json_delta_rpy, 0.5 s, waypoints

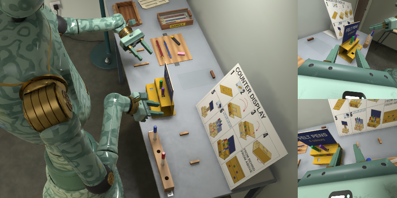R 395 -100 176, 82 -5 -57, -5 -100 0, 36. L 450 204 168, 34 -91 -25, -94 -35 -1, 50. Base. Camera 113 -744 1268, 20 53 -82, 94 -35 0

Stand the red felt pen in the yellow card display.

{"right": {"position": {"x": -75.8, "y": -175.7, "z": 1.4}, "rotation": {"roll": -0.4, "pitch": 0.1, "yaw": -2.5}}, "left": {"position": {"x": -0.2, "y": -0.4, "z": 0.1}}}
